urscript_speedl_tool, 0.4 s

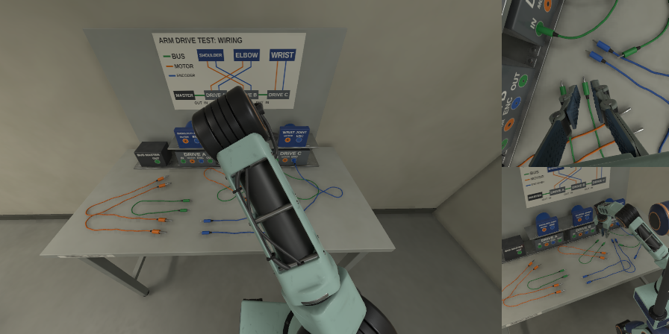R 61 565 605, 23 96 17, 59 1 -81, 22. Base. Camera 664, 0 67 74, 100 0 0

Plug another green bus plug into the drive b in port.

speedl(in_tool([-0.034, -0.010, 0.029, -0.03, 0.01, 0.07]), a=5)
rq_move(215)
set_base([0.000, 0.000, 0.000])
